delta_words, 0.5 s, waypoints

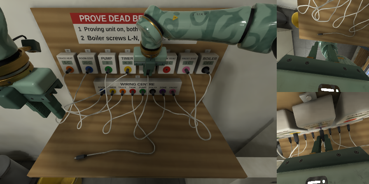R 40 251 441, 0 91 41, 100 0 0, 12. L -214 224 195, 3 99 13, 100 -2 -9, 30. Base. Head 0 39. Camera 591, 0 63 78, 100 0 0

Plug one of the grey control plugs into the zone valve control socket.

R right 1 away 20 ccw 1 close 12 L right 0 B500500500 E501500
